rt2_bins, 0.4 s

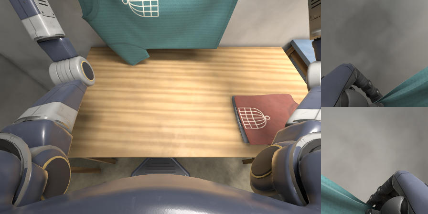R 741 -305 1305, 65 0 -76, 76 0 65, 0, tips 15 36 125, 21 52 126, 2 50 126, -12 47 122, -27 49 109. L 740 313 1304, 64 1 -76, -76 0 -64, 1, tips 16 -35 125, 21 -51 126, 9 -51 127, -12 -47 122, -28 -49 109. Base. Head 0 62. Camera 100 0 1434, 47 0 -88, 0 -100 0

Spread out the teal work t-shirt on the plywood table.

0 96 128 103 128 129 128 255 128 128 128 128 128 128 128 128 128 128 128 128 128 128 128 95 128 102 128 128 128 255 128 128 128 128 128 128 128 128 128 128 128 128 128 128 128 128 128 128 128 128
